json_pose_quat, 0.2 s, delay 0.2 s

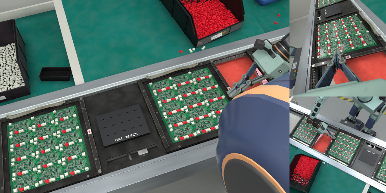R 522 46 66, -21 68 -71, 96 30 0, 0. Base. Camera -141 300 898, 62 4 -78, -1 -100 -6
{"arm": {"position": [0.522, 0.046, 0.066], "rotation": [0.308, -0.548, -0.744, -0.227], "gripper": 0.000}, "base": [0.000, 0.000, 0.000]}

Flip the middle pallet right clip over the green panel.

{"arm": {"position": [0.532, 0.048, 0.058], "rotation": [0.308, -0.551, -0.741, -0.228]}}
